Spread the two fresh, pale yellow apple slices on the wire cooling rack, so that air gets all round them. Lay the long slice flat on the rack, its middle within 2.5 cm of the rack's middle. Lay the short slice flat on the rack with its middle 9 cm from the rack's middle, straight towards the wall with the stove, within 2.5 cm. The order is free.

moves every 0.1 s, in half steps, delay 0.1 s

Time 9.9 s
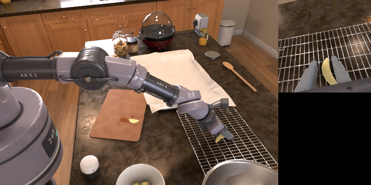C539 R580662383565575513521500402034e464574373

R493474503503504501503
R477456507505508502500
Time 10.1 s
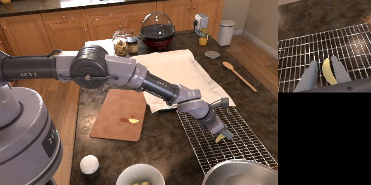C539 R579660383565575514520501402034e464573373

R457444511507512506506
R436444517507514508500
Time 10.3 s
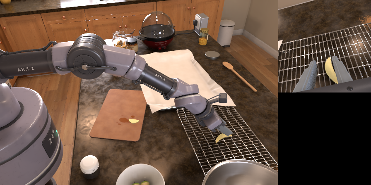C539 R576655384565575513516503401040e464565373

R419452523510518509500
R405468527510520509500
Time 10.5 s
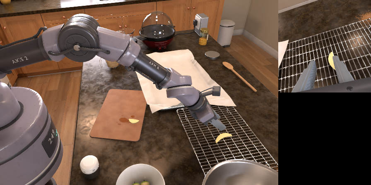C539 R569649386564576511510507401040e461553375

R400486524507522508500
R409498521504518509500
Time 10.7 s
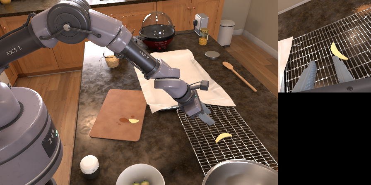C539 R559645389563577509501510401040e457542377

R422504516503514507500
R428508513504512505500
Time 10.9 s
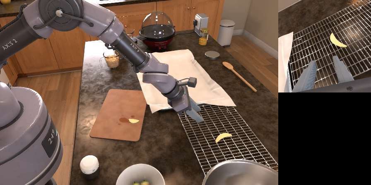C539 R550644391561579506495512401040e454534380

R419508517503512503500
R404506523501514504500
